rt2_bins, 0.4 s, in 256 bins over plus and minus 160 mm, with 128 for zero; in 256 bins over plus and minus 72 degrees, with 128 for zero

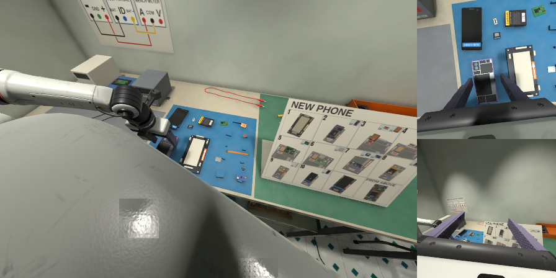R 314 -279 470, 69 72 -7, 67 -67 -31, 128. L 298 380 56, 23 9 -97, 37 -93 0, 81. Base. Head 35 53. Camera 130 42 524, 49 34 -80, 58 -82 0

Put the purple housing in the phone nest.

0 128 128 128 128 128 128 0 125 133 123 128 128 128 93 128 128 128 128 128
